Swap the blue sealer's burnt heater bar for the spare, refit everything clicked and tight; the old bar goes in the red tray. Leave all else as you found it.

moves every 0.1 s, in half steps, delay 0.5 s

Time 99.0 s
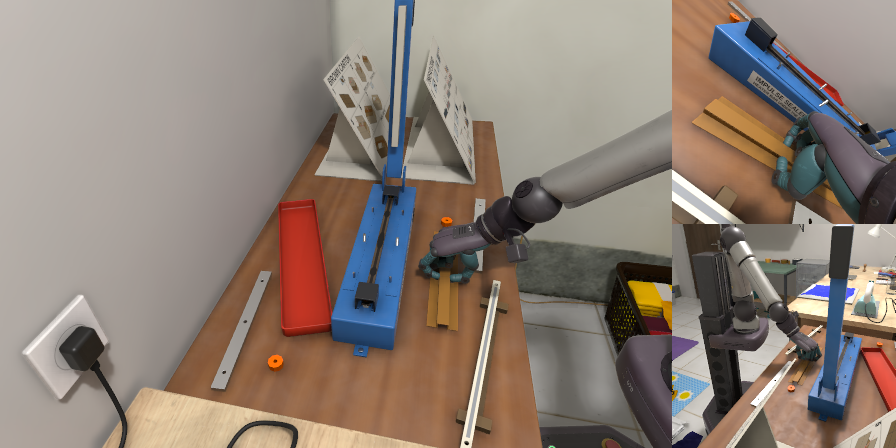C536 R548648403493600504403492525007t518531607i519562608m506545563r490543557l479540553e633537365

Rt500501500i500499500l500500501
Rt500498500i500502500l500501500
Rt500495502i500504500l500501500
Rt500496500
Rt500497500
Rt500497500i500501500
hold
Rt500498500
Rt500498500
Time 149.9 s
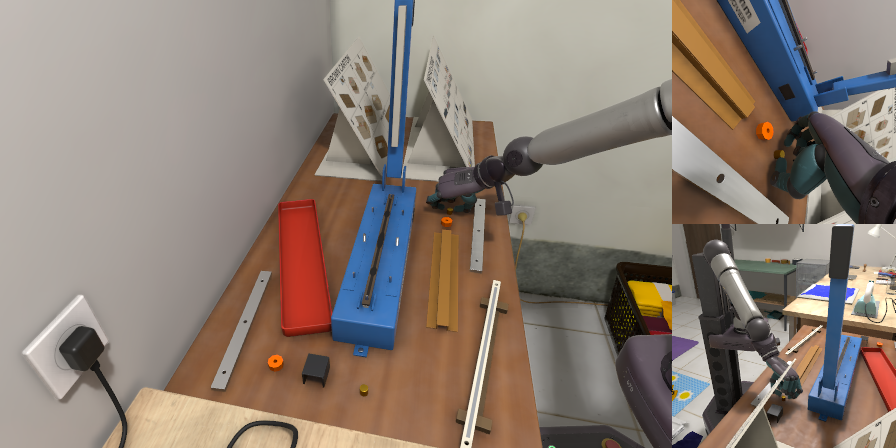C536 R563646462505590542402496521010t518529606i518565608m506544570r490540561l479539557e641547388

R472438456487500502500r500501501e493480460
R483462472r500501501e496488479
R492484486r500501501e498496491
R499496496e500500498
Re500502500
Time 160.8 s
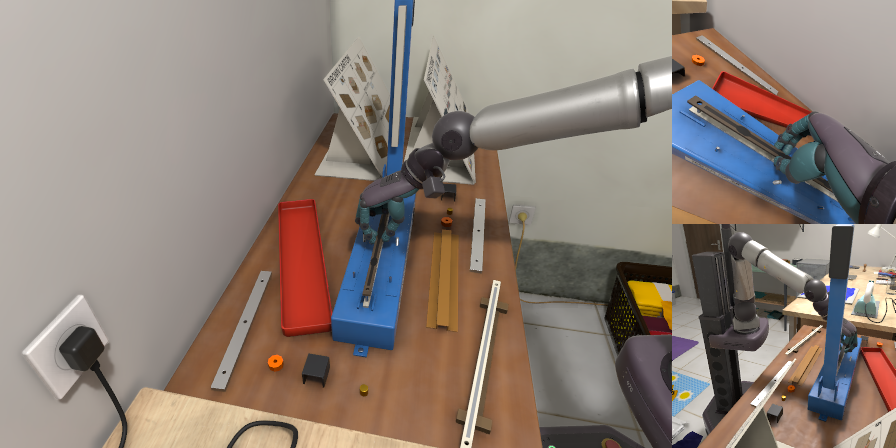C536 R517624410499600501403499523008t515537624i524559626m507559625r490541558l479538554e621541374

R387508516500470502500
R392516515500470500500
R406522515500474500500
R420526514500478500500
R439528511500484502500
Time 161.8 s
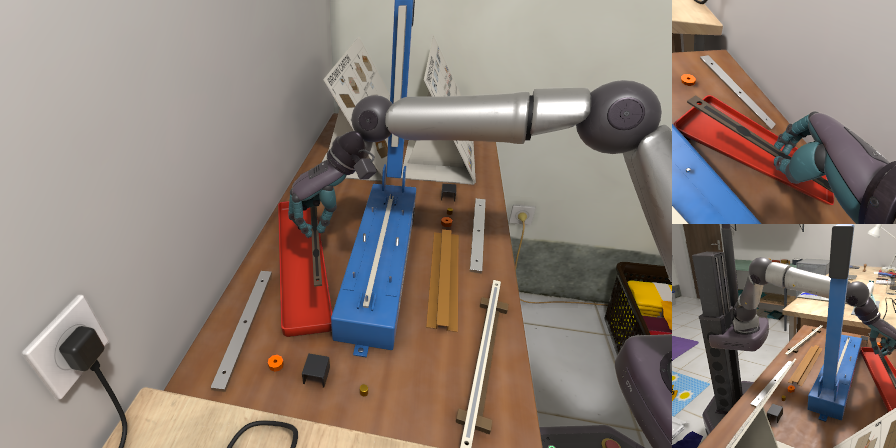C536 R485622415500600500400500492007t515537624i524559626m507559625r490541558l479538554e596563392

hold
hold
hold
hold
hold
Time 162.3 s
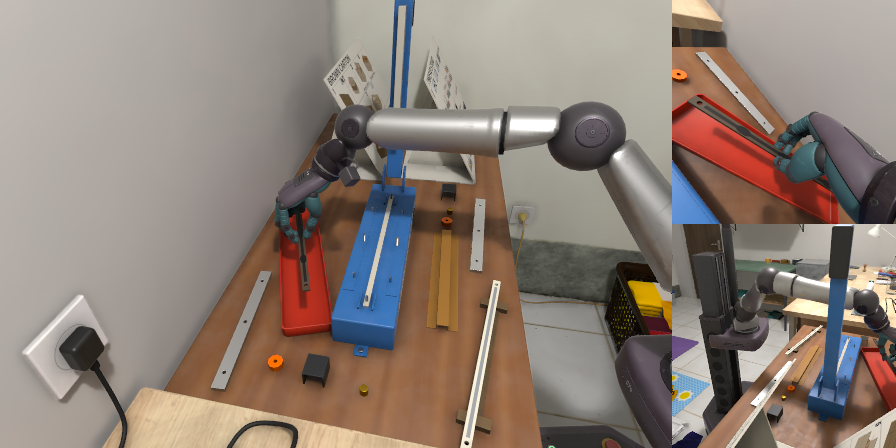C536 R479626416499600500401499488007t515537624i524559626m507559625r490541558l479538554e590569394

R508518501e506506513
R513540505
R515564507
R513572505
R508568501
R504556499
R502534500
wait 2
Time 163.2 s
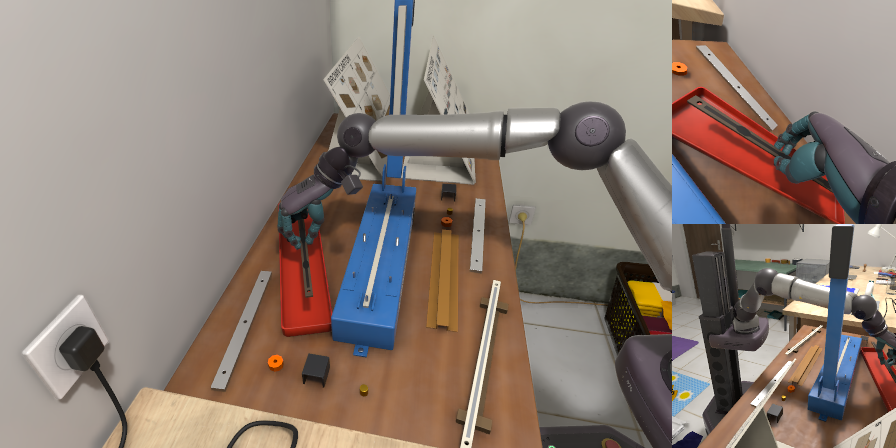C536 R480632417499600500401499488007t515537624i524559626m507559625r490541558l479538554e591570396

R502500498
hold
hold
hold
R502498498
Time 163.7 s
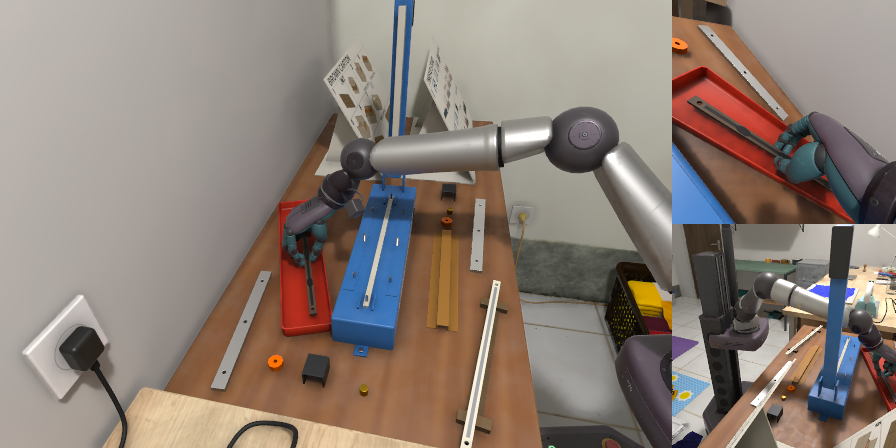C536 R481642417499600500401499488007t515537624i524559626m507559625r490541558l479538554e591573398

R502502498
R502506498
R502512498
R502512498
R502498498
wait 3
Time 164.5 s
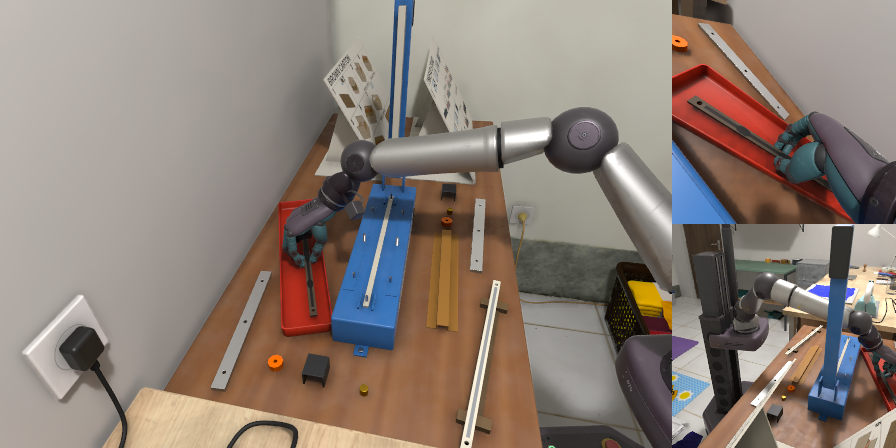C536 R481643417499600500401499488007t515537624i524559626m507559625r490541558l479538554e591573398

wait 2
Rt503526488m499486493
Rt501513495i499494498m499493497
Rt500499500i500501500m499500500
Rt500498500i500503500m500502500
Rt500496500i500505500m500504500
Rt500495500i500507500m500506500r500500502l500500501
Rt500495501i499506500r500499504l500500503
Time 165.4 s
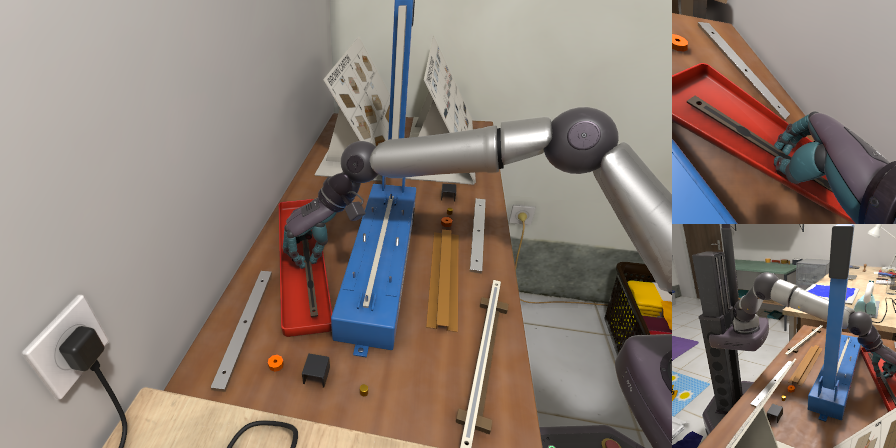C536 R481644417499600500401499488007t515536624i524559626m507559625r490541558l479538554e591573398

Rm500502500
Ri499500500r500498503
Ri500498500r500500502l500500501
Rr500500502l500500501
Rt501499500
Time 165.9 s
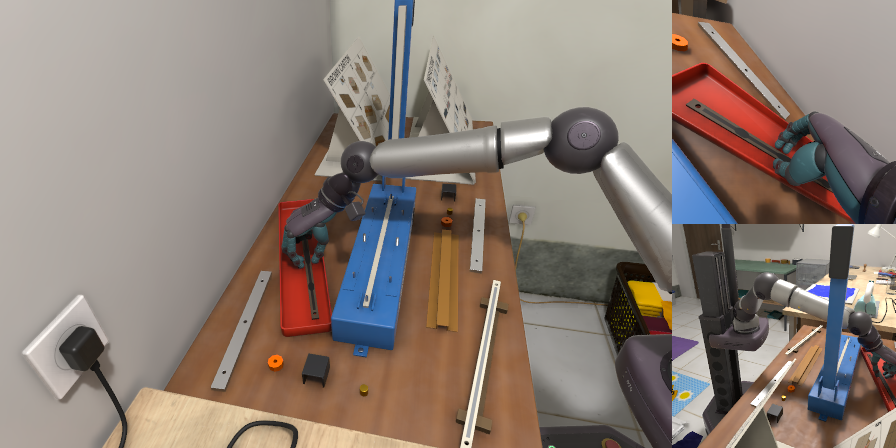C536 R481644417499600500401499488016t515532624i524563626m507563625r490541558l479538554e591573398

Rr500500502l500501501
Rt501498500
Rl500501501
Rt501498500r499501501
Rl500500501e491490484
Re481482468
Re475476457
Re474476454
Rt500499500e474478453
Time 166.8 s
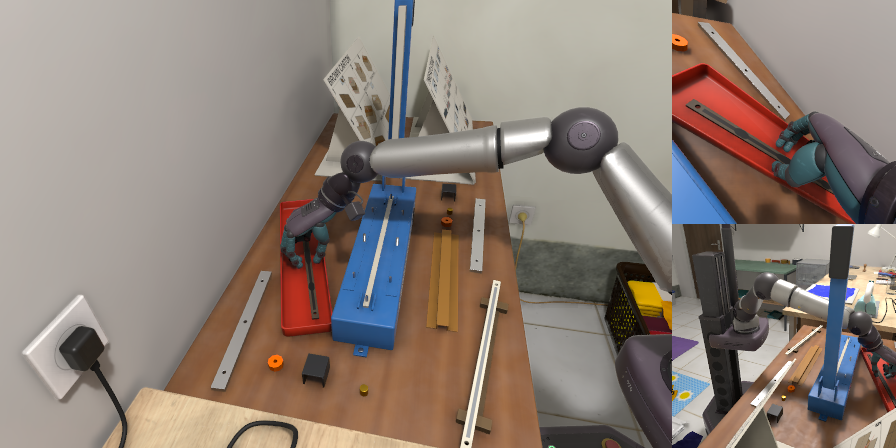C536 R481644417499600500401499488022t515528624i524565626m507565625r491540565l479539559e591573398

Re472482452
Re470486452
Re470490452
Re468492451
Re468496451
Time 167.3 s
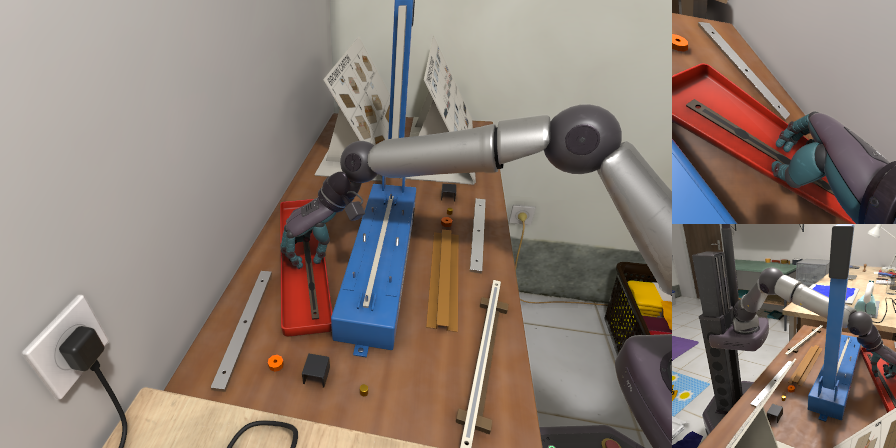C536 R481644417499600500401499488022t515528624i524565626m507565625r490540566l478539559e588569393

Re466500451
Re466504451
Re465506449
Re462510450
Re462514450
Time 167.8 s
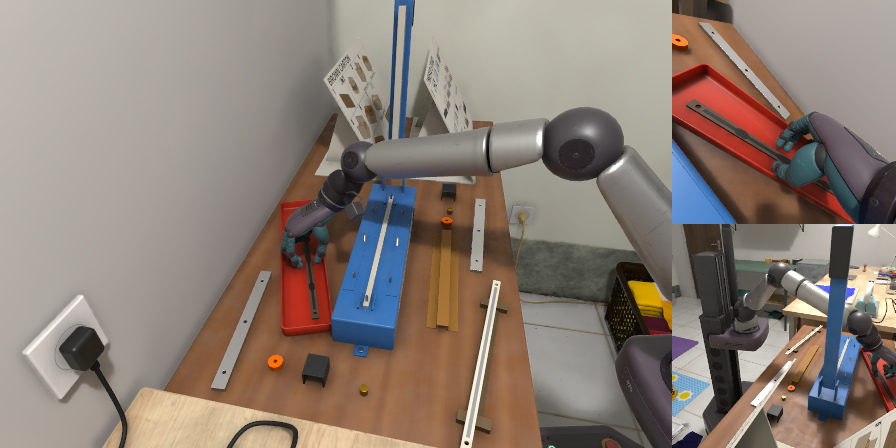C536 R481644417499600500401499488022t515528624i524565626m507565625r490540566l478539559e582566383

Re462520450
Re462524450
Rt500500501e460528452
Re460532452
Re460538454
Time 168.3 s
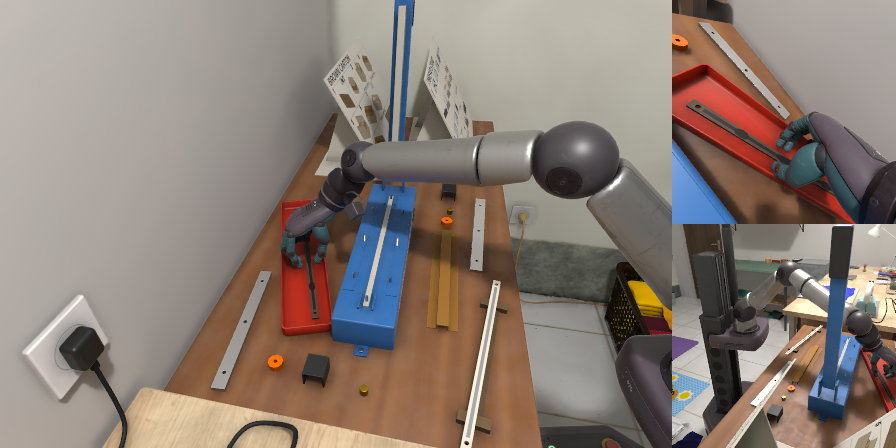C536 R481644417499600500401499488022t515528624i524565626m507565625r490540566l478539559e575567372

Rt500501500e461544456
Re461550458
R500492498i500501500e469542468
R500470498e487516483
R507446495500502500500
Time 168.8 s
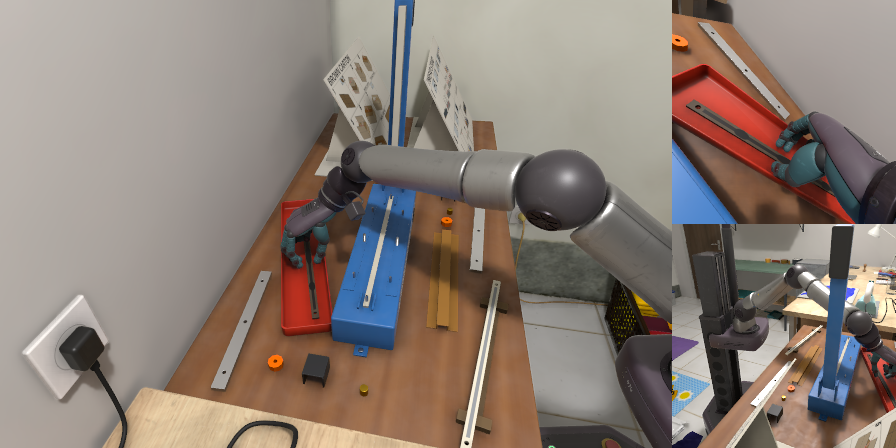C536 R481643417499600500401499488022t515528625i524565626m507565625r490540566l478539559e567571362

R523424484500506500500t500500499
R543416465500510500500
R563422445500514500500t500499500
R580432429500518500500e555420398
R592444419500520500500e567422390
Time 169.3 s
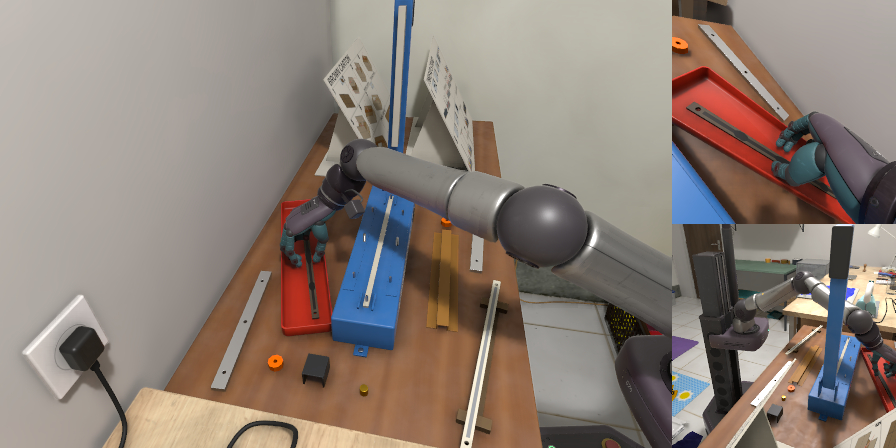C536 R481641417499600500401499488022t515529625i524566626m507565625r490540566l478539559e561579354

R597452416500520498500e577426390
R601458415498520498500e590430397
R602466413498520498500e599436402
R604474411498520498500e609442406
R604480411500520498500e616450410
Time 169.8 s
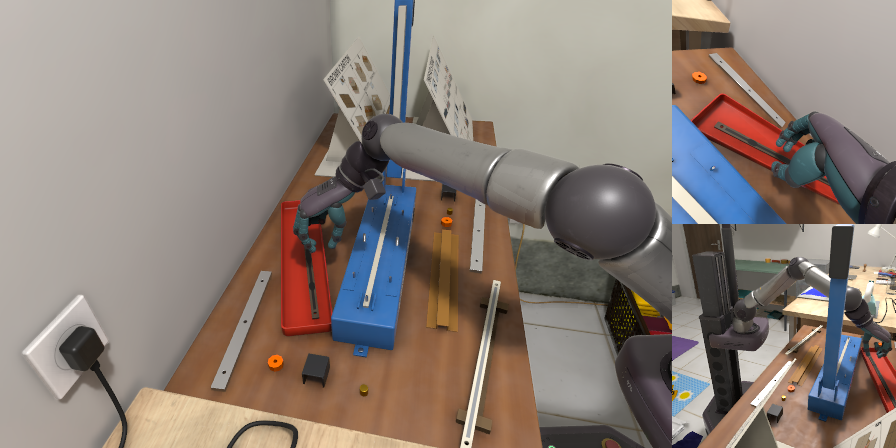C536 R491626408498600500400498497023t515528625i524566626m507565625r490540566l478539559e568566343

R604486411500520498500e622460413
R604492411500520500500e622474411
R604498411500520500500e615494405
R603506413500520498500e605516393
R603514413500520498500e593538383
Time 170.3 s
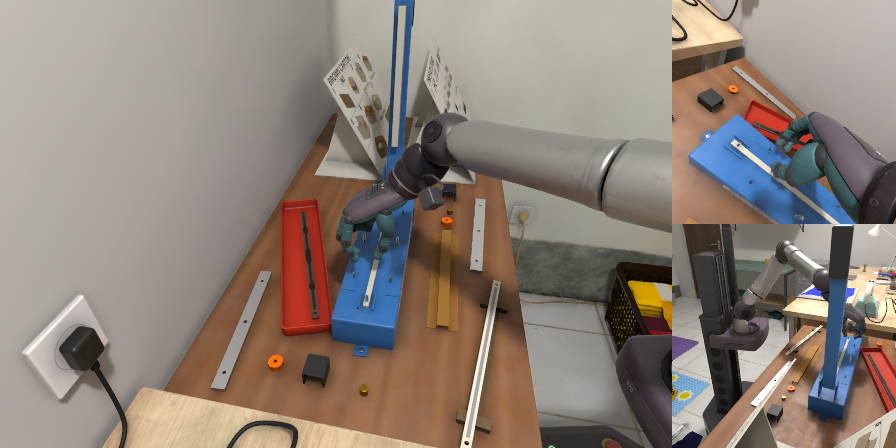C536 R512618390499600500401499511023t515528625i524566626m507565625r490540566l478539559e587551321

R601524415500520498500e586558378
R596536418500520500500e579572380
R587548427500520500500e572576395
R570560442498516500500e560564419
R550566460498512500500
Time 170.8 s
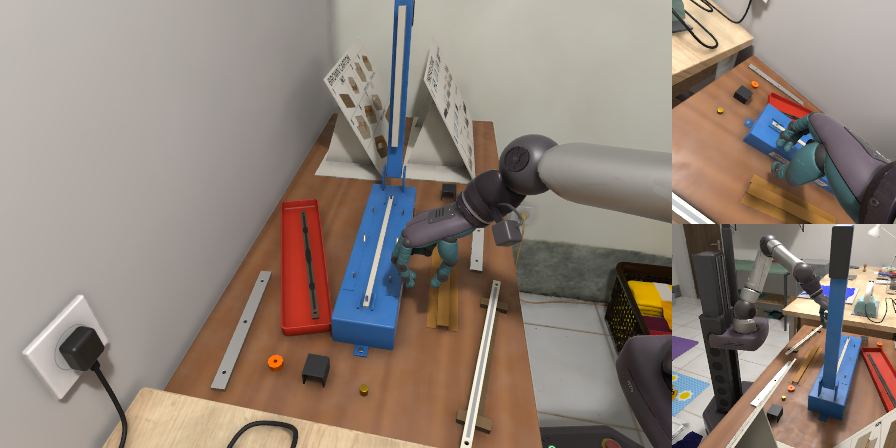C536 R533618371499600500403499526023t515528625i524566626m507565625r490540566l478539559e612547302

R531566477
R516556491500502498500
R507534497
R502516500
hold
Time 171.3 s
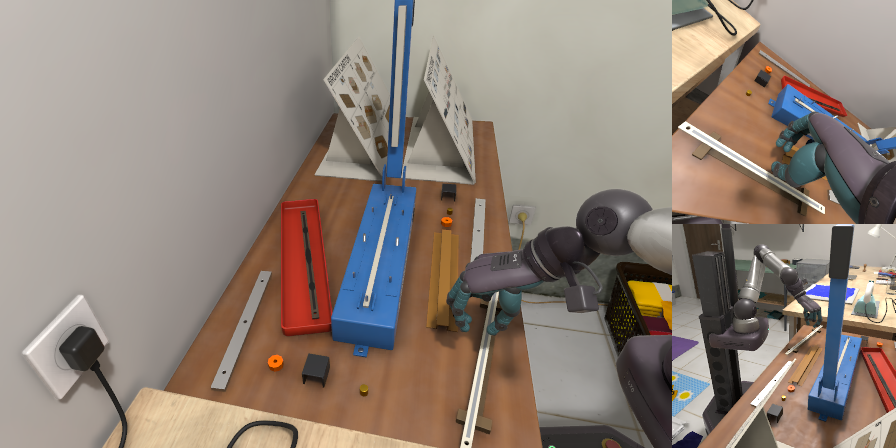C536 R551627356499600500408499539023t515528625i524566626m507565625r490540566l478539559e628560279

hold
hold
hold
hold
R500500502
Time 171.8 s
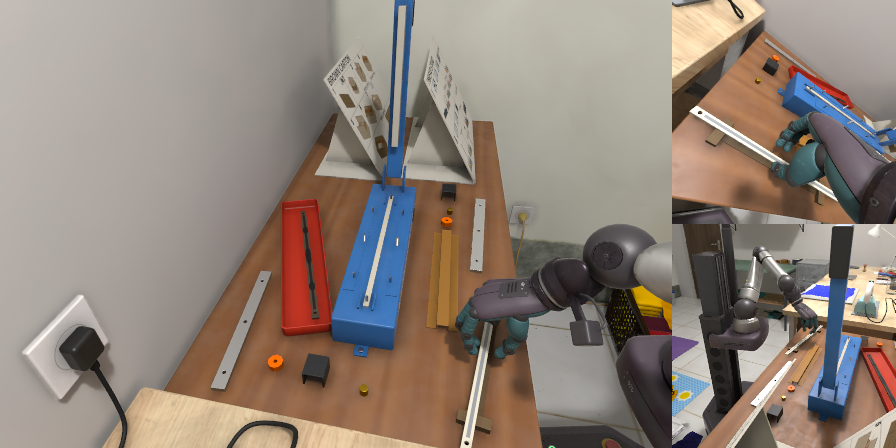C536 R553636353500600500408499540023t515528625i524566626m507565625r490540566l478539559e630562277

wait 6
R499510504
R497522504500500502500
R499532504
R499534504
R502528502
R502520502
hold
hold
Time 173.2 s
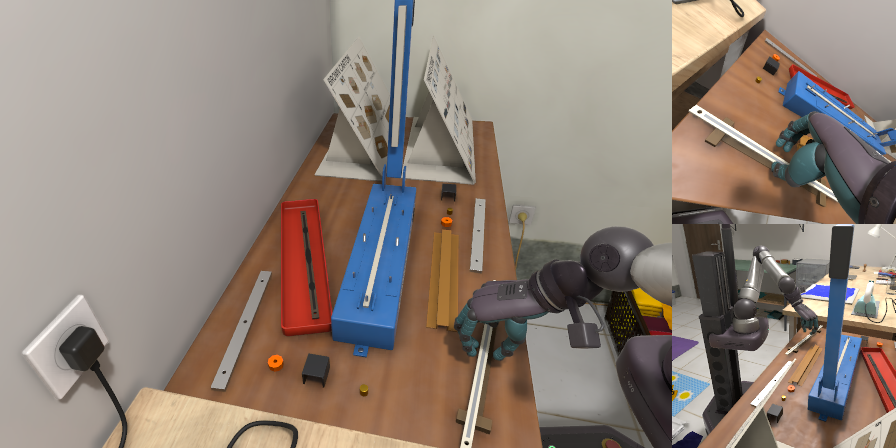C536 R553637353499600500408499540023t515528625i524566626m507565625r490540566l478539559e630561277

hold
hold
Rt500506500i500494500m500495500
hold
Rt500506500i500493500m500495500
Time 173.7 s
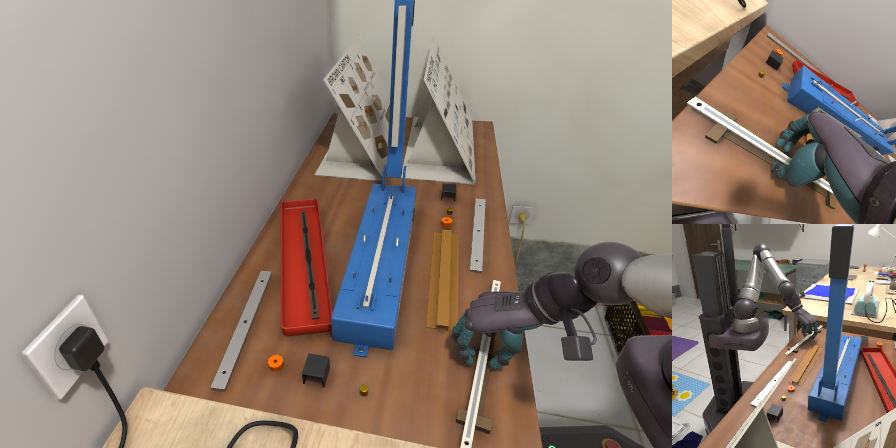C536 R553643354499600500408499540023t515528625i524566626m507565625r490540566l478539559e628559280

Rt500506500i500493500m500494500
Rt500503500i500493500m500494500
Rt500502499i500497499m500499499
Rt501512496i498494497m499496497r500500499l501501499
Rt502523491i498491495m499493495r500500497l501501497
Rt503528488i497487494m499489494
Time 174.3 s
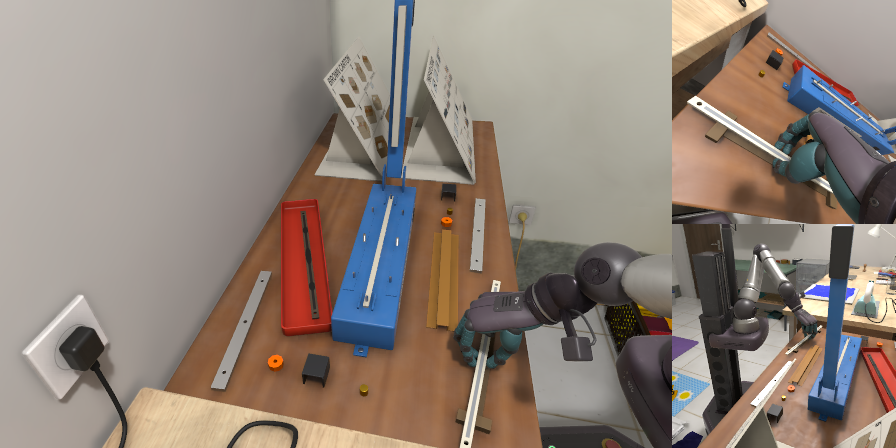C536 R553643354499600500408499540012t515533625i524560626m507560626r490540566l478539559e628559280

Rr500500497
Rt503525490r500500497l501500498
Rm499488495l501500498
Rr500500497l500500498
Rr500501497l500500498
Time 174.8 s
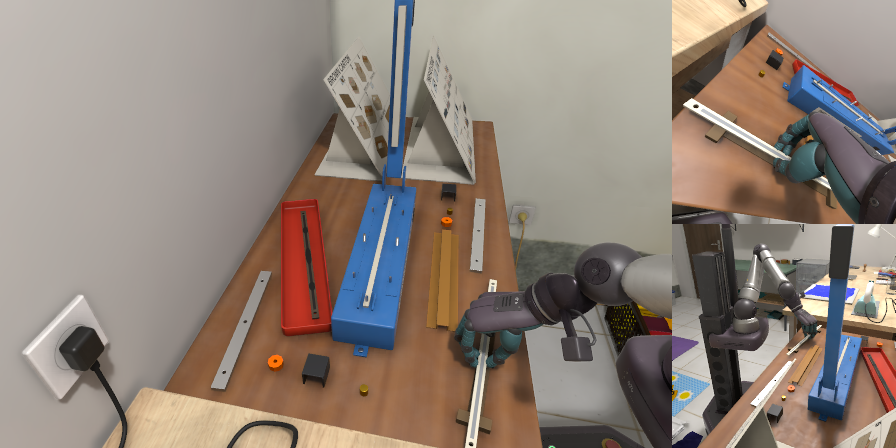C536 R553643354499600500408499540008t515535624i524558625m506558625r490540564l479540558e628559280

hold
Rr500501497l500501498
Rl502498501
hold
hold
hold
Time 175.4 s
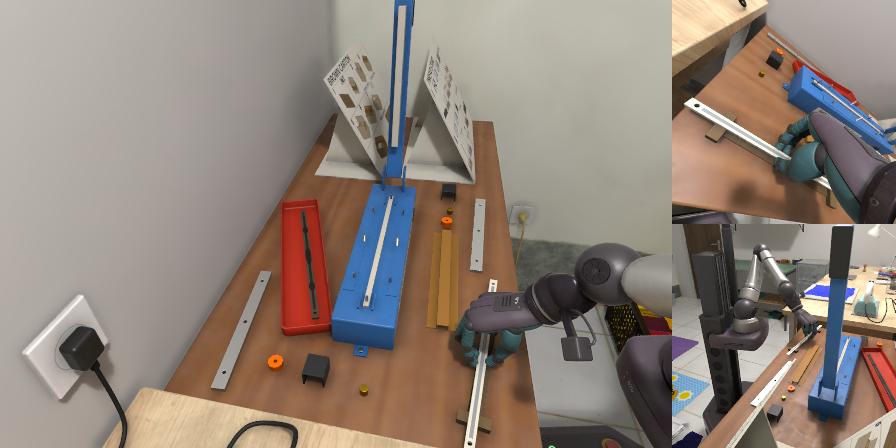C536 R553643354499600500408499540008t515535624i524558625m506558625r490541559l479540554e628559280

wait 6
R502496502
R502492502
R502488502
R500482500
R500474500
R500466500
R502474502
R502484502
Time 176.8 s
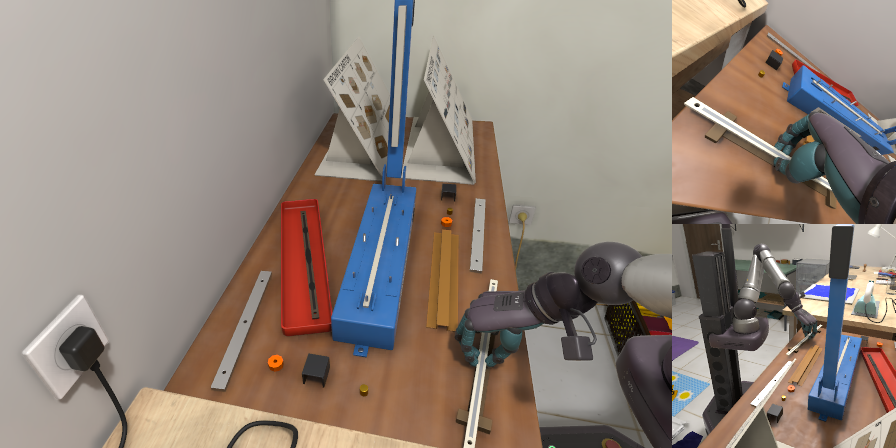C536 R553642354499600500408499540008t515535624i524558625m506558625r490541557l480538554e628559280

hold
hold
hold
R497478508
R490454519500498500500
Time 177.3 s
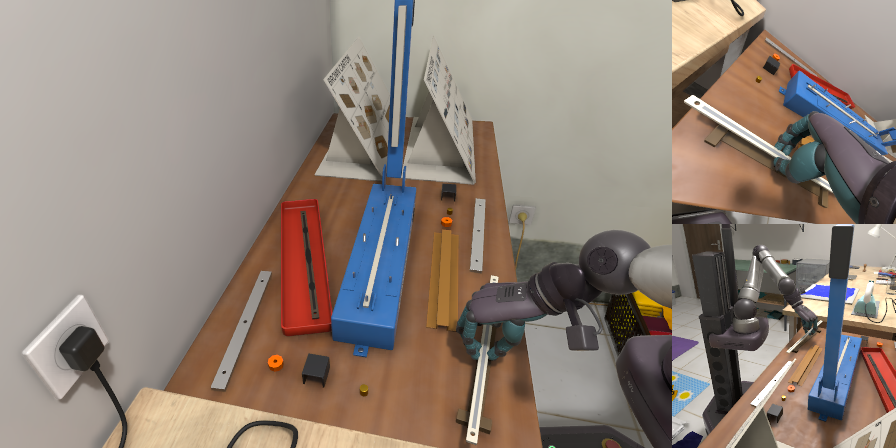C536 R553638354499600500408499540008t515535624i524558625m506558625r490541557l480538554e630560278

R474434544502496498500
R456430571502492498500e443458555
R439438597502492498500
R431450611502490500500
R428462617502492500500
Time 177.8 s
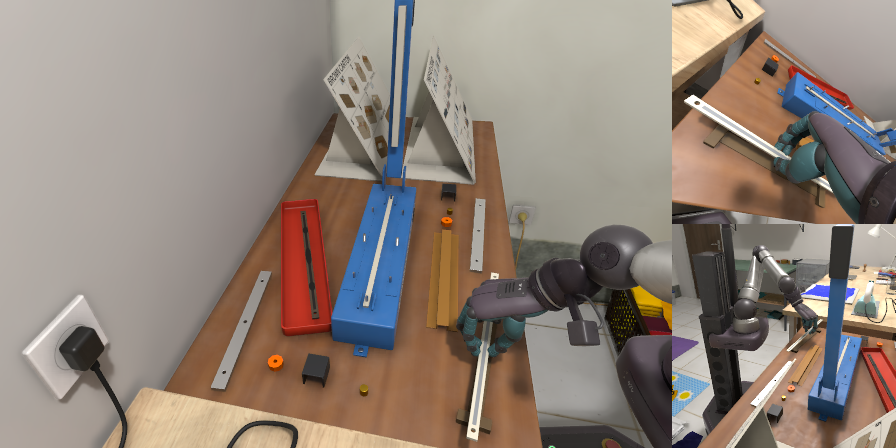C536 R552635354499600500408499540008t515535624i524558625m506558625r490541557l480538554e630560278

R425470620504490501500e418450623
R425478622504492501500e411470618
R423486622504490501500e404488610
R425494618504492501500e400508601
R428502613504492501500e398522591
